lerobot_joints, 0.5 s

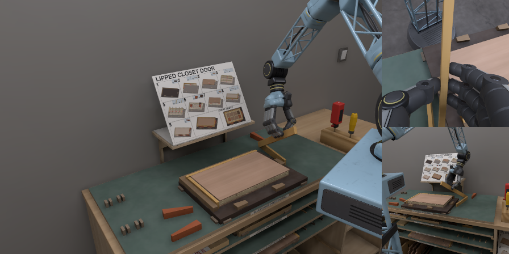R joints 48 53 18 92 -8 69 -82, 549 -315 1042, -37 38 -85, 60 79 10, 6, tips 0 -18 175, 30 11 177, 0 11 177, -30 11 177. Torso joints 699. Base. Camera -25 807 1610, 64 -65 -40, -72 -69 -5
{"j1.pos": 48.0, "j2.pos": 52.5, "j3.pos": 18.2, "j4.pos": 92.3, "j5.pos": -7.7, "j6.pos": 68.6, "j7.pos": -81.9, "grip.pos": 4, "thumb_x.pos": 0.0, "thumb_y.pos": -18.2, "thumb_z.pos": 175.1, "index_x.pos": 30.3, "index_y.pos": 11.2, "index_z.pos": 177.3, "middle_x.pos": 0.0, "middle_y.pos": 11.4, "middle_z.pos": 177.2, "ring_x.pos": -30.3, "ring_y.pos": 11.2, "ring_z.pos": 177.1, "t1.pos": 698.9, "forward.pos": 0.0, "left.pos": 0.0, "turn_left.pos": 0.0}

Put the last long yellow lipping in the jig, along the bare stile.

{"j1.pos": 50.0, "j2.pos": 52.0, "j3.pos": 17.7, "j4.pos": 93.3, "j5.pos": -1.4, "j6.pos": 65.7, "j7.pos": -75.5, "grip.pos": 0, "thumb_x.pos": 0.0, "thumb_y.pos": 1.1, "thumb_z.pos": 166.8, "index_x.pos": 30.3, "index_y.pos": 1.3, "index_z.pos": 173.1, "middle_x.pos": 0.0, "middle_y.pos": 0.7, "middle_z.pos": 172.5, "ring_x.pos": -30.3, "ring_y.pos": -3.4, "ring_z.pos": 170.5, "t1.pos": 698.9, "forward.pos": 0.1, "left.pos": 0.0, "turn_left.pos": 0.0}
